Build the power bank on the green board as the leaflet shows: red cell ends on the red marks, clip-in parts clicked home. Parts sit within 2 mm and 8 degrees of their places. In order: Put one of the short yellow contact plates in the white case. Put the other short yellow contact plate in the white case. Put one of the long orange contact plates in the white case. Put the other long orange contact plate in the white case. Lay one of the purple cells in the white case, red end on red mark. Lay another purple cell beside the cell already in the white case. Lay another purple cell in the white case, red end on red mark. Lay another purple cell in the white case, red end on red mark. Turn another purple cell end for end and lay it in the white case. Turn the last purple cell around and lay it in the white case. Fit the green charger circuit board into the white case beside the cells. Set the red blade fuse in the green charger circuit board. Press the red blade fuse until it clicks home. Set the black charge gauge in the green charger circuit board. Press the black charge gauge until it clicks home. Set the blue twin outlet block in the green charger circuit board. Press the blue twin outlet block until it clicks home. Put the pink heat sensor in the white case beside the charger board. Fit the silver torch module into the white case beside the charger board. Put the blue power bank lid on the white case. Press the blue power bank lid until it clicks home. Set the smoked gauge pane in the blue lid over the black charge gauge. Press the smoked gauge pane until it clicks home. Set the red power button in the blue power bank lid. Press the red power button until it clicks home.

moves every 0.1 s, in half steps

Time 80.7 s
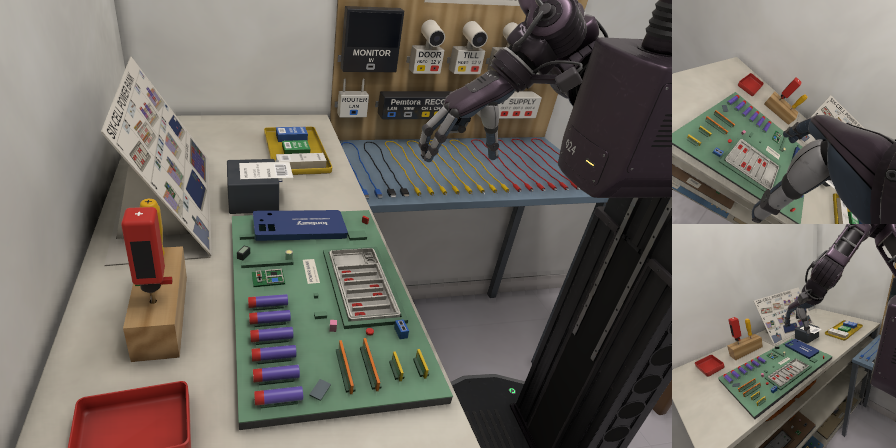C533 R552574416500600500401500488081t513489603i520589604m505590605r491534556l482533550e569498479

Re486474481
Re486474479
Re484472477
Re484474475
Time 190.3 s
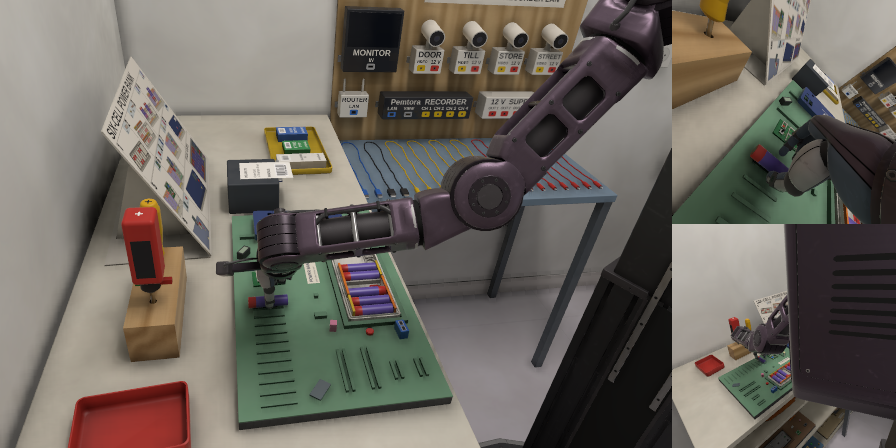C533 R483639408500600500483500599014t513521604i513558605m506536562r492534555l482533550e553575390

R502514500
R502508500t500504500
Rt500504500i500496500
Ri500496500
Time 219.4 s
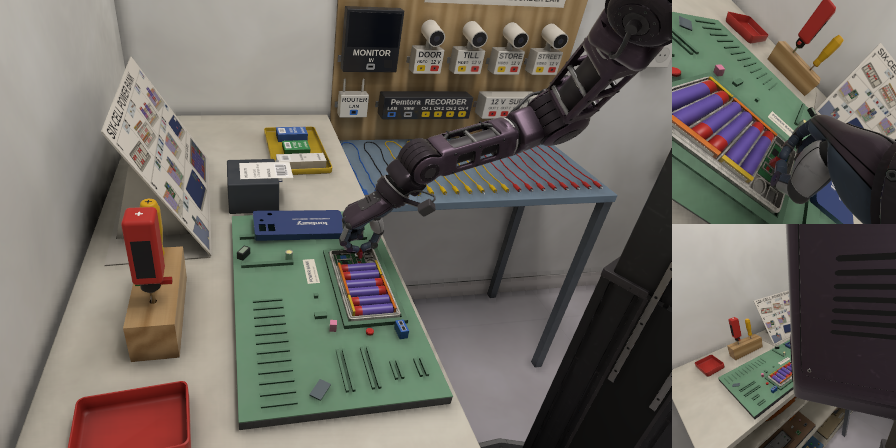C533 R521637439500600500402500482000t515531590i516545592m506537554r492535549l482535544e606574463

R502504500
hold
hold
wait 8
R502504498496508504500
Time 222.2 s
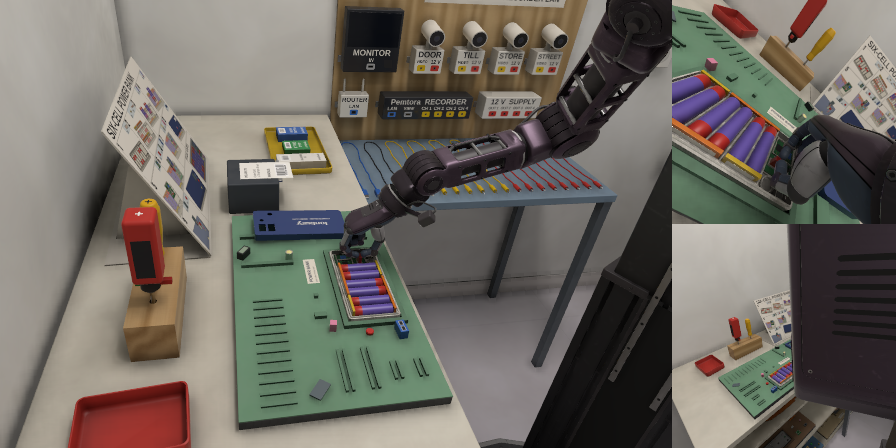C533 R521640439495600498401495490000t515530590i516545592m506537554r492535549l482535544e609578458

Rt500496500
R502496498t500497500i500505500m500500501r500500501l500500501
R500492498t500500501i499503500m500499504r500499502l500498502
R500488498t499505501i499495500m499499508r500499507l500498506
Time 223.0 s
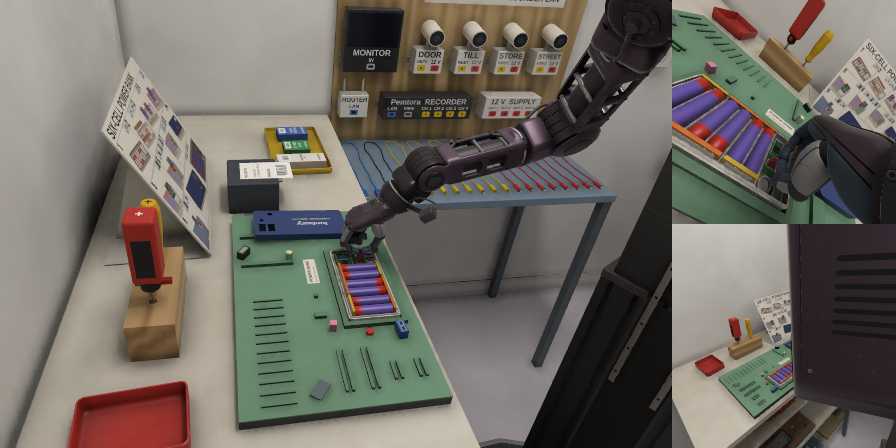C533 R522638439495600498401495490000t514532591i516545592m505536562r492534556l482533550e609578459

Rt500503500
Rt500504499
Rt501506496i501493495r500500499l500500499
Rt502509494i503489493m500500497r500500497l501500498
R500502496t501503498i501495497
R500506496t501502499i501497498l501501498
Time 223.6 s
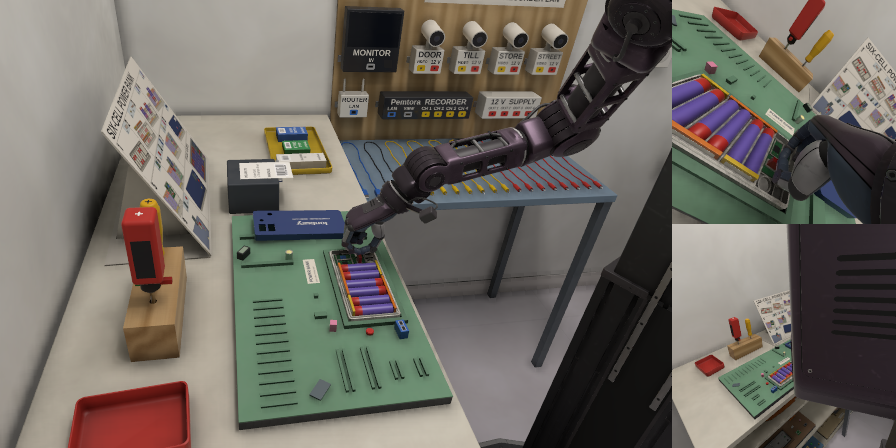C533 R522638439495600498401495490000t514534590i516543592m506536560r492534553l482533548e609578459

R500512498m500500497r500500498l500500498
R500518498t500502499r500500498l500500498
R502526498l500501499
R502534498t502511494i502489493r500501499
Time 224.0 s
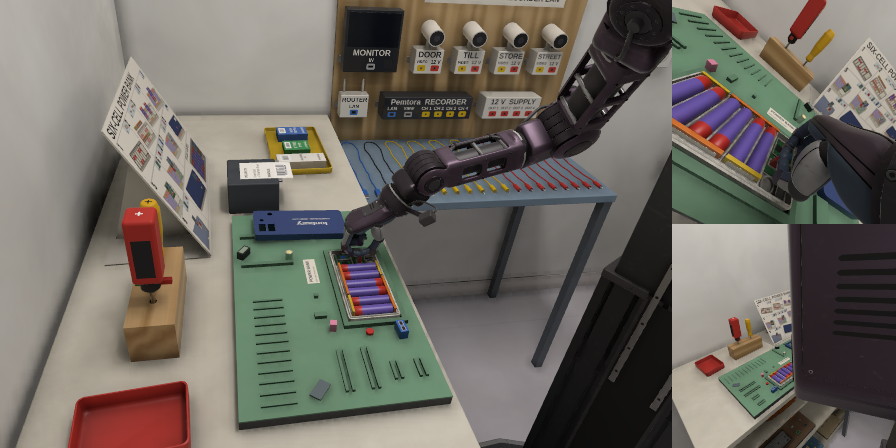C533 R521640439494600498401494490000t514534589i517542590m506536557r492534551l482533546e609578458

R502534500t504520487i504482486l500501499
R500528500t505525483i505478482m500501498r500501498
R500516500m500500498l500500498
R500502500t505524484i505479483
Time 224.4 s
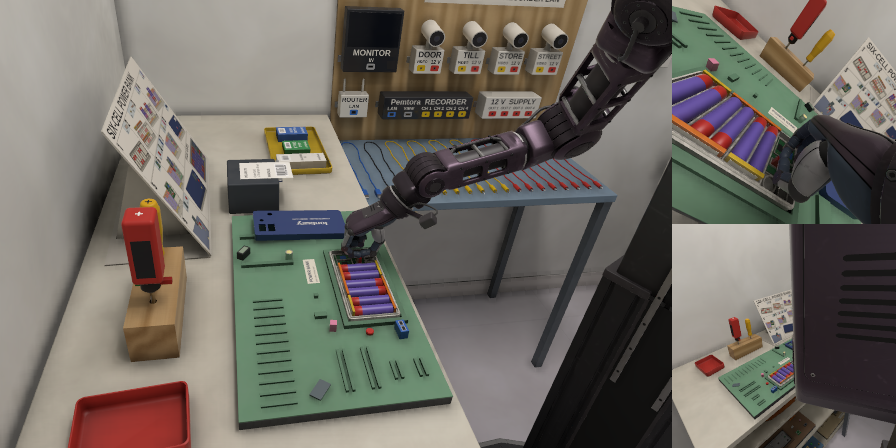C533 R521641439494600498401494490000t514534588i517542589m506537556r492535550l482534545e608578458

R500490500t503517490i503485490m500499501r499500500l501500500
R500480500t501502498i500501498m500500504r499500502l500500503
Rt500490502i498513501r500499506l500499503
R504488498t501488502i498514501
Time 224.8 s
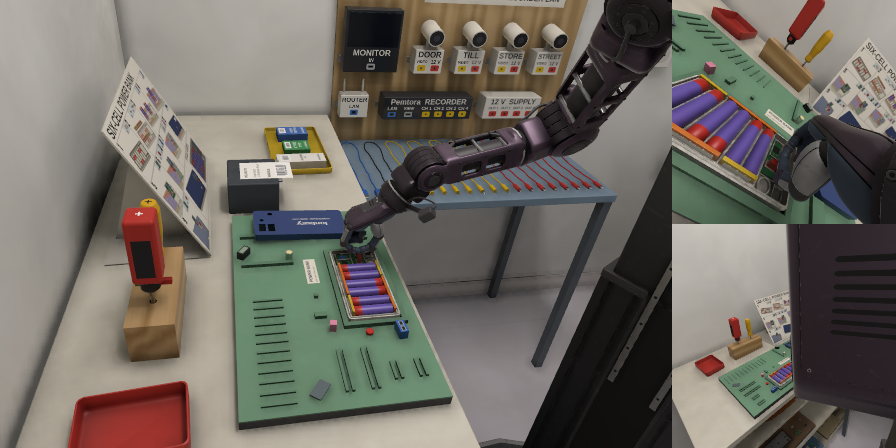C533 R521638439495600498401495490000t514534589i516545590m506536558r491535552l482534547e609578459

Rt500489502m500500502l500500501
Rt500495500m499500504l500500501
Rl500500501
Rm500500502l500500501
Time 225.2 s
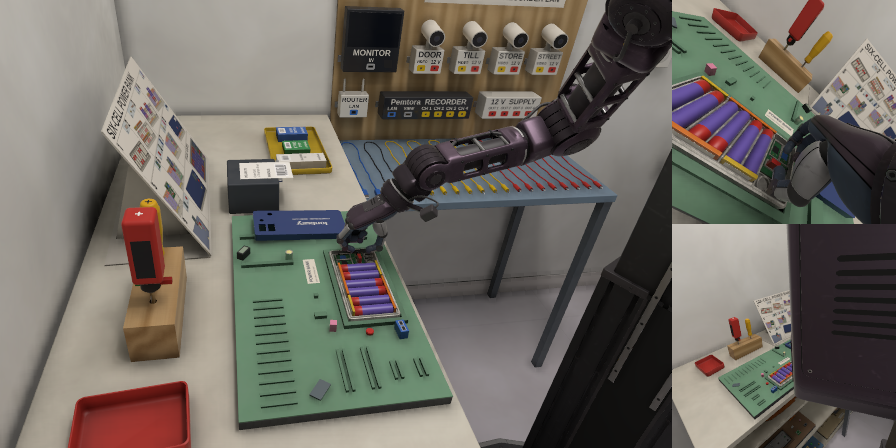C533 R522637439495600498401495490010t514523591i514556591m505536561r492534555l482533548e609577459

Rl500500501
Rl500500501
hold
R494496497t500499500i500501500
R484488498500504500500l501500501
R466482499500510500500
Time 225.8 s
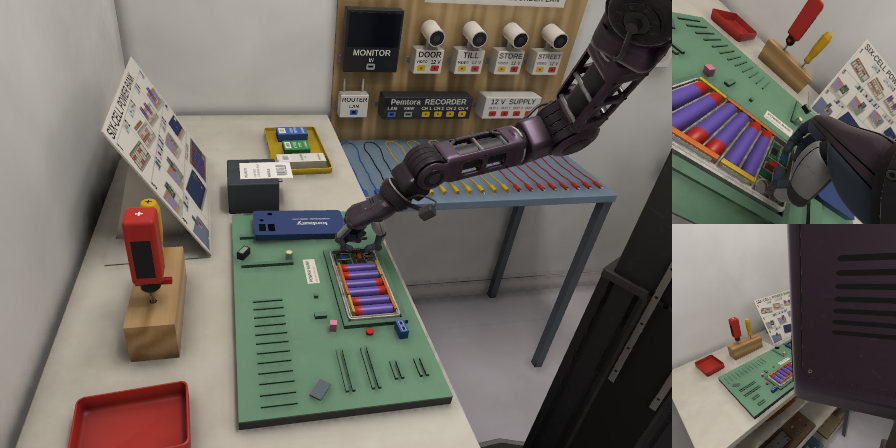C533 R521637439495600498401495491011t514522591i514557592m505536562r492534555l482533549e609578459

R444484499500516498500
R420488500500522498500
R398490502502528498500
R386494503502532498500
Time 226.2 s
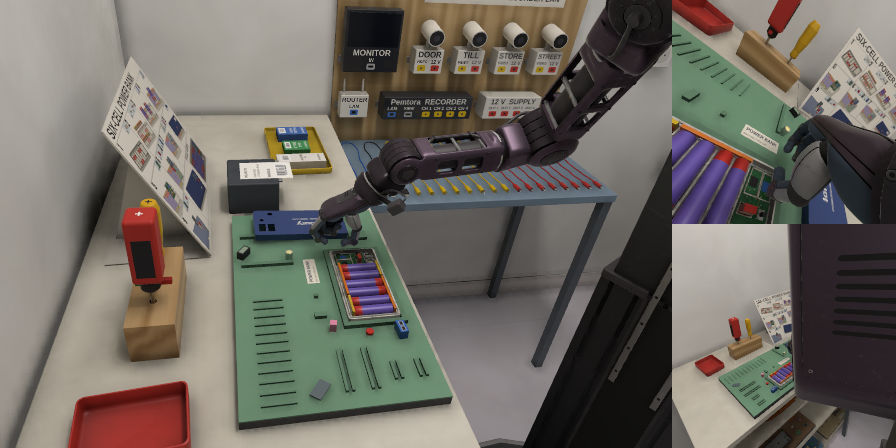C533 R507634440496600499400497504012t514522591i514557592m505536562r492534555l483533550e597582454

R380496503502532496500
R384500503502532496500
R384502503502532498500
R392508500502532498500
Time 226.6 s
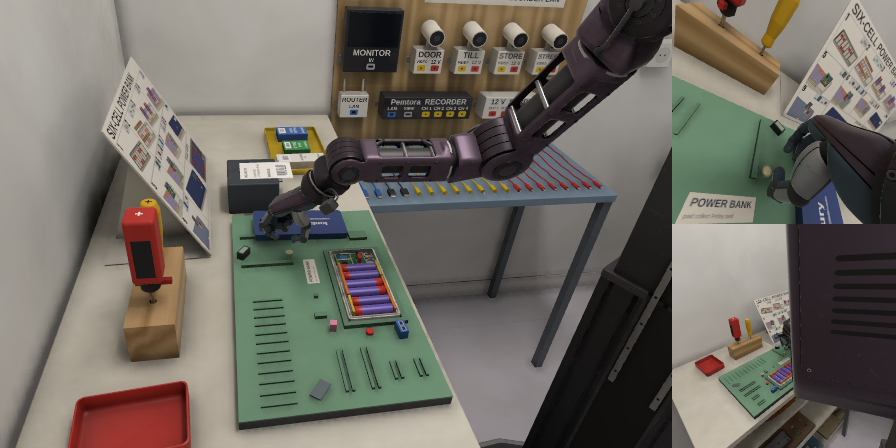C533 R484634441499600499403499526012t514522591i514557592m505536562r492534555l483533550e574583442

R404510501502528500500
R428514501500520500500
R452516501500514500500
R476514500
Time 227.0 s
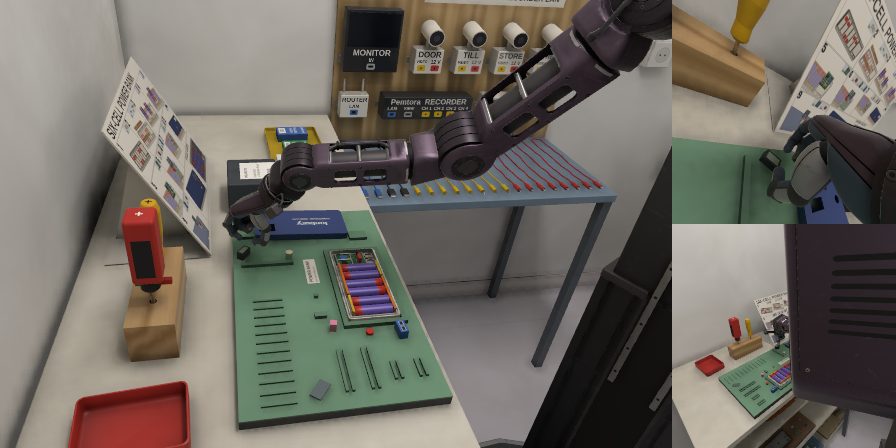C533 R469637441500600499408501540012t514522591i514557592m505536562r492534555l483533550e557578432

hold
R500502500
hold
hold
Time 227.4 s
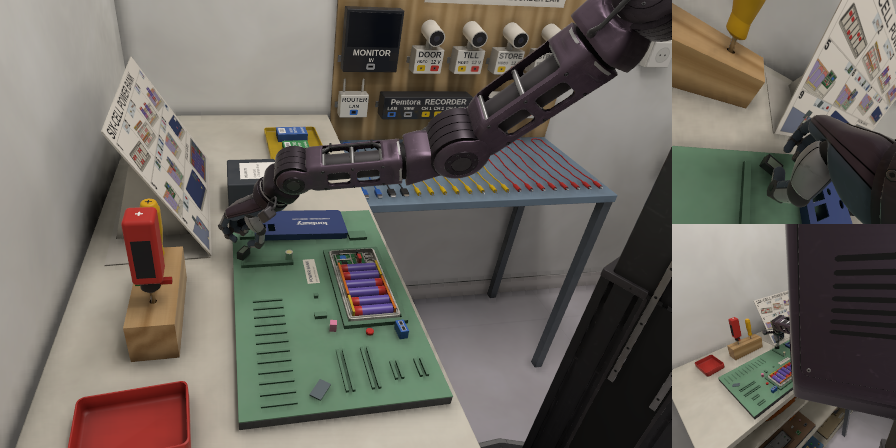C533 R467638442500600499409500541012t514522591i514557592m505536562r492534555l483533550e554577431

R502498498
hold
hold
hold
hold
R502498502
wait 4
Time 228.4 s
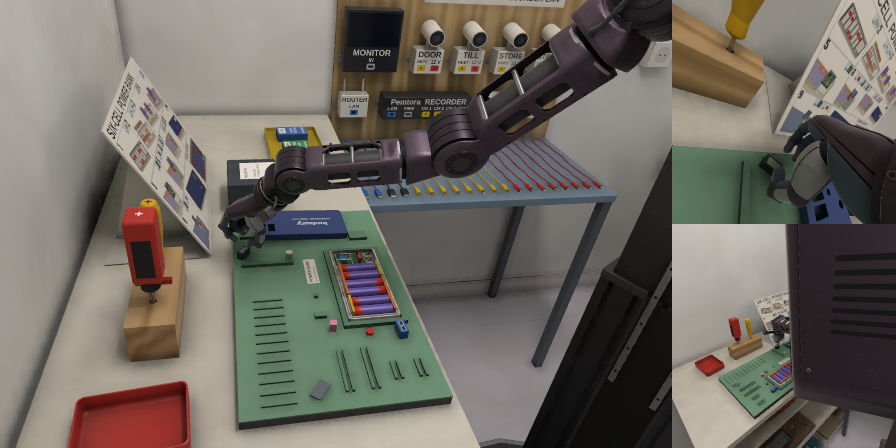C533 R467638442500600499409500541012t514522591i514557592m505536562r492534555l483533550e554577431

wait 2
R504490498
R504476498
R502454498
R502440500
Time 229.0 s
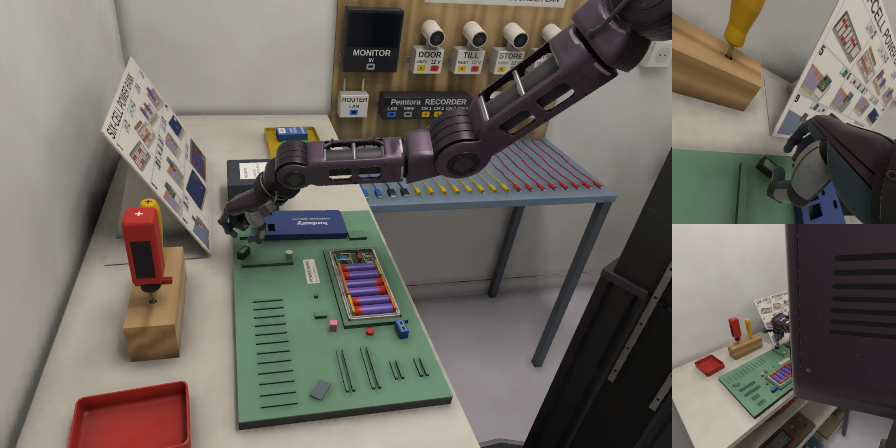C533 R468634442500600499409500541012t514522591i514557592m505536562r492534555l483533550e556577432

R502444500
R502462500
R502480498
hold
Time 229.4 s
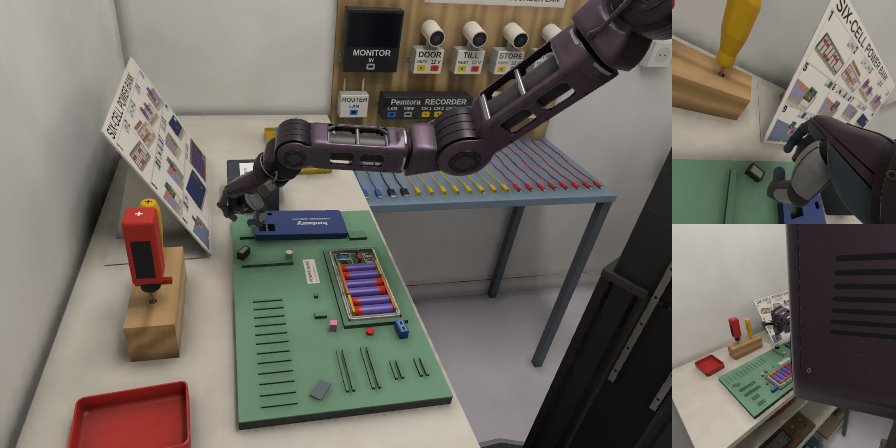C533 R468626442500600499409500541012t514522591i514557592m505536562r492534555l483533550e557577435

hold
hold
B498497502
B493488506
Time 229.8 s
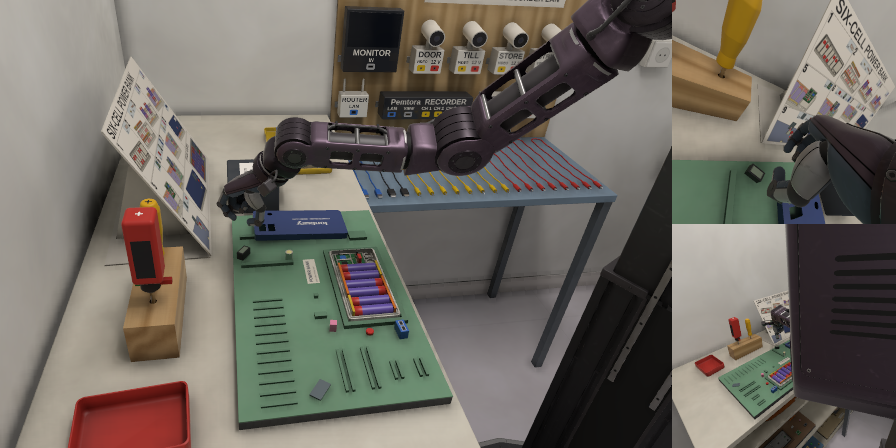C533 R467626442500600499409500541012t514522591i514557592m505536562r492534555l483533550e557577435

B485475513
R501500506500502500500 B477462520
B472454524
B471451526
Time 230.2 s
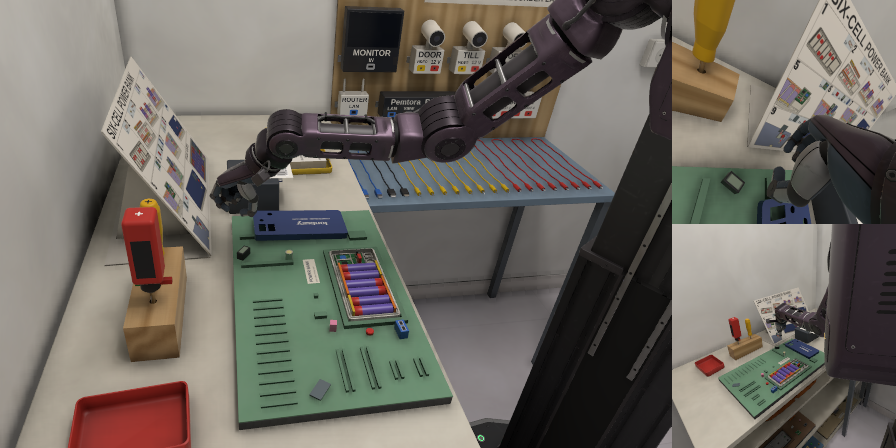C533 R462626451500600500407500536012t514522591i514557592m505536562r492534555l483533550e553577446

B472453525
B476459522
B482470516
B490483509
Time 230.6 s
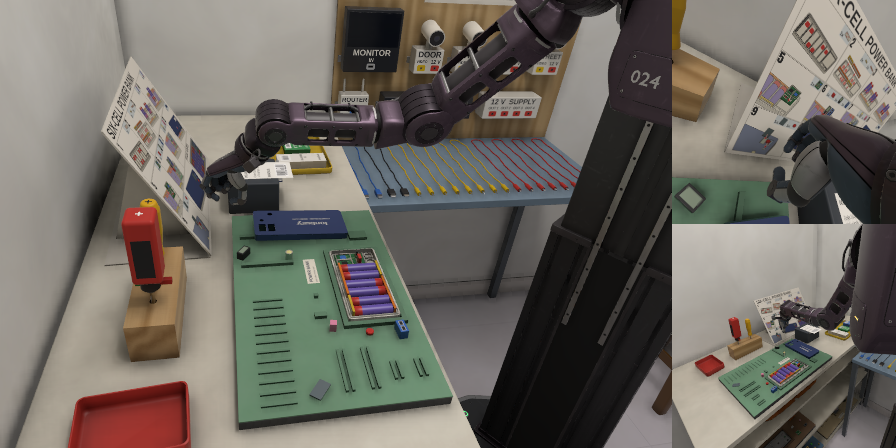C533 R457626458500600499405500531012t514522591i514557592m505536562r492534555l483533550e547577460

hold
hold
hold
hold
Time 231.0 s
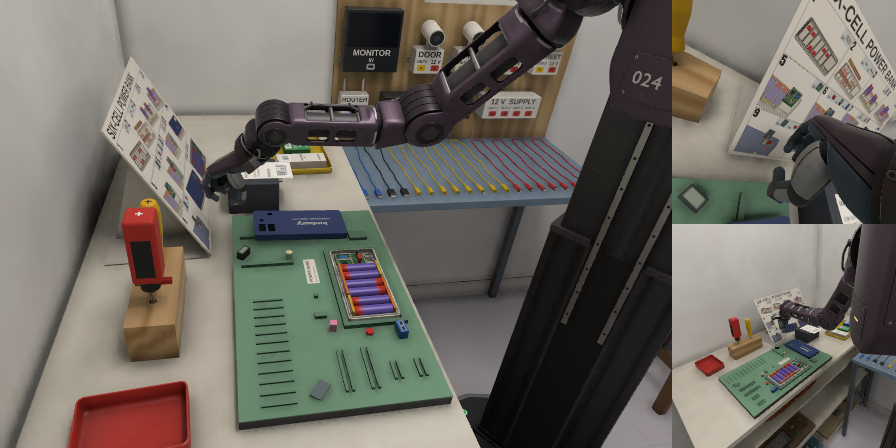C533 R457626457500600500405500530012t514522591i514557592m505536562r492534555l483533550e546577461

hold
hold
hold
hold
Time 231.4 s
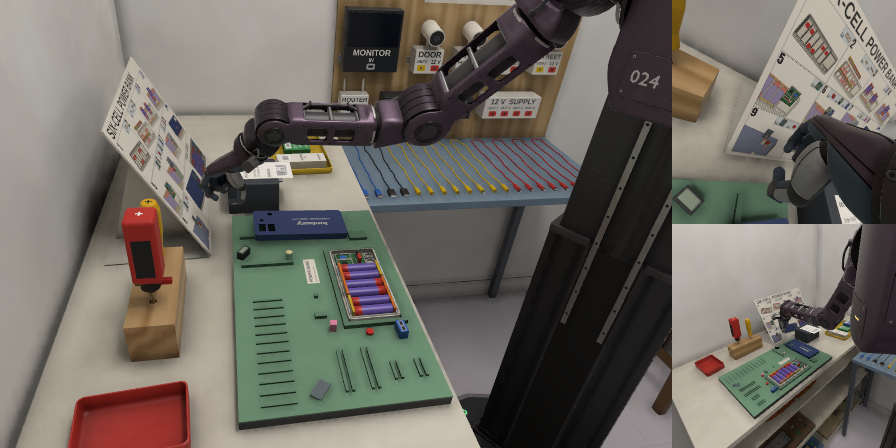C533 R456626458500600500405500531012t514522591i514557592m505536562r492534555l483533550e546577461

hold
hold
hold
R509494507500506500500
R516492519500516500500
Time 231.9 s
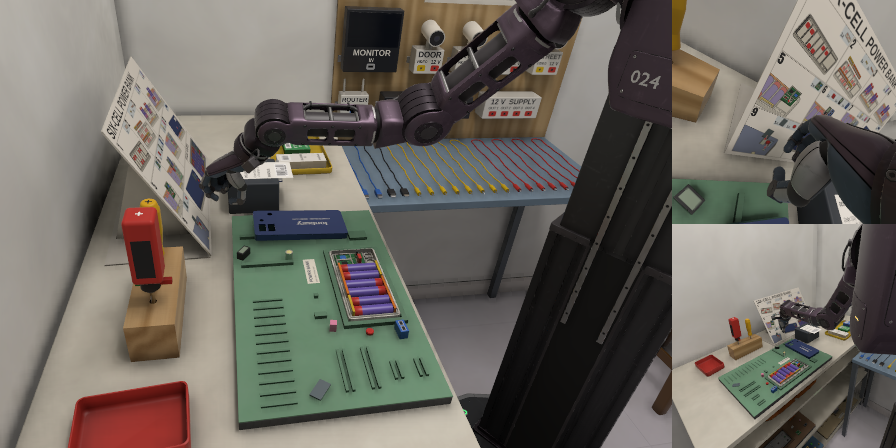C533 R456626458500600500405500531012t514522591i514557592m505536562r492534555l483533550e546577462

R532500539500532500500
R546512558500548500500
R562526577500564500500
R569536588502574500500
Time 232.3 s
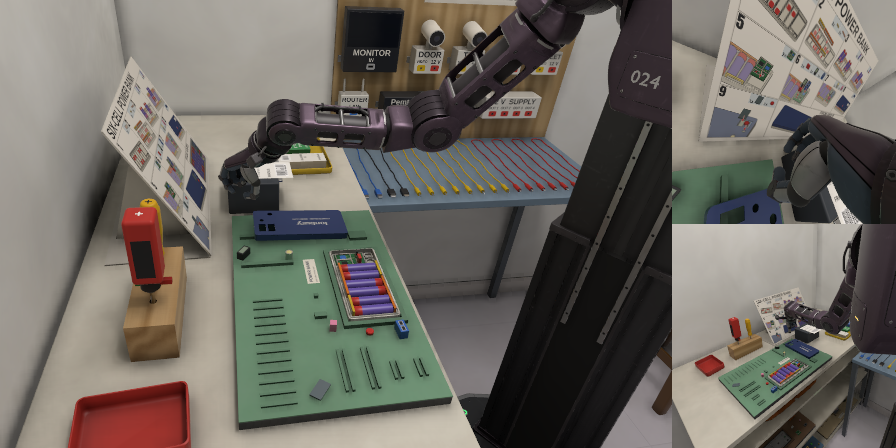C533 R464628469500600499418501557012t514522591i514557592m505536562r492534555l483533550e552581462

R566542586502572500500
R557542575502562500500
R543538554502544500500
R536542543502530496500
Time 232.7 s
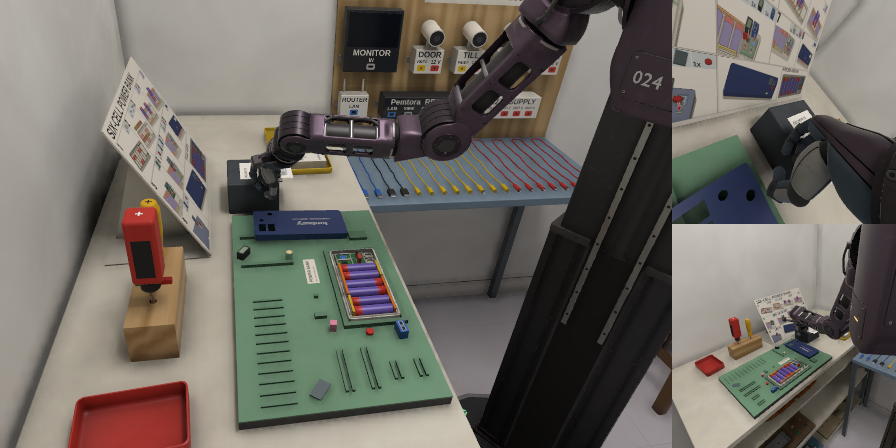C533 R473633480497600500446498584008t514522591i517550588m505536562r492534555l483533550e556583461

R529542535499518494500i497509504
Ri496511506
R499504512498500500500t500501500i495514507 B500500500
Ri494515508
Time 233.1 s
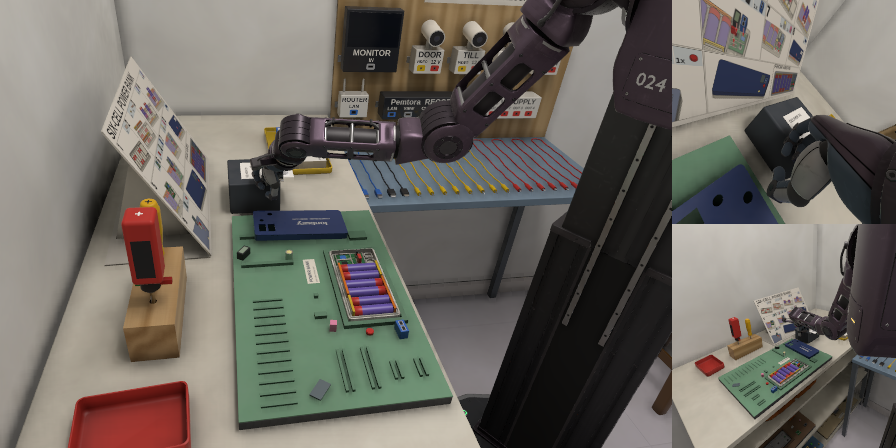C533 R474633481496600503449495586007t514522591i518548587m505536562r492534555l483533550e556584460

Ri493516508
Ri493516506
Ri493517505
R505506512i493517503
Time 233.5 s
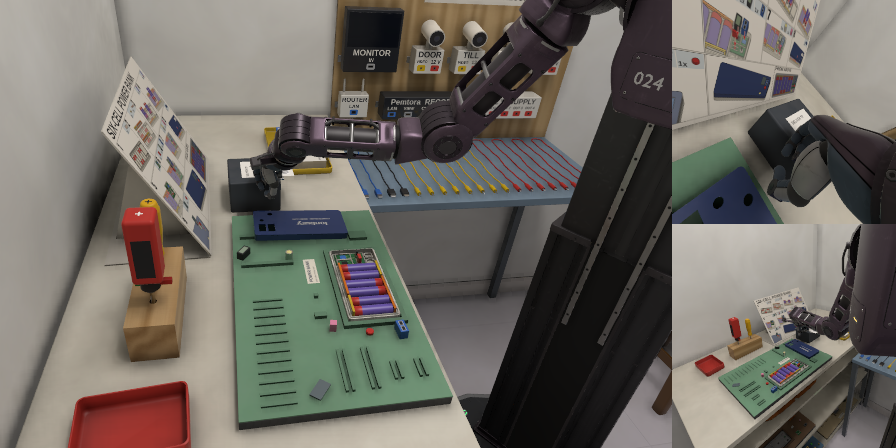C533 R473633481495600503449495586008t514523591i515552593m505536562r492534555l483533550e556584460

R503504510i493516502
R503504506i494515501
hold
R500500502
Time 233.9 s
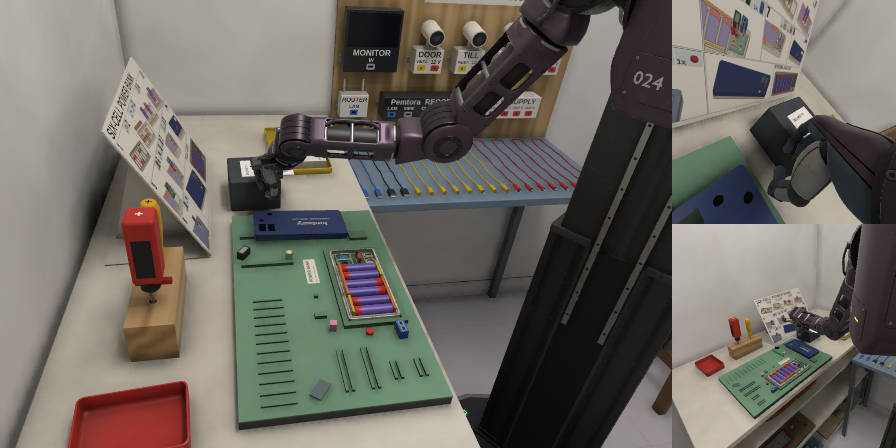C533 R474633481495600502450496586012t514523591i514559594m505536562r492534555l483533550e556584460

R500500502i495509500
R500498500
R500498500i496505499
R502496498500500500500i496503499
